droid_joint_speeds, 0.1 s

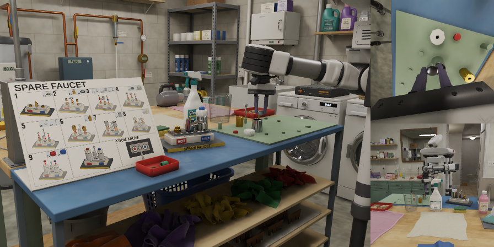R joints -65 99 86 120 80 89 1, 656 34 968, 0 0 -100, 83 56 0, 27. Torso joints 651. Base. Camera -339 1082 1208, 82 -54 -21, -55 -84 1

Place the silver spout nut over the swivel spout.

[-0.38, 0.14, 0.00, -0.17, -0.16, -0.05, -1.43, 1.00, 0.000, 0.000, 0.000, 0.00]
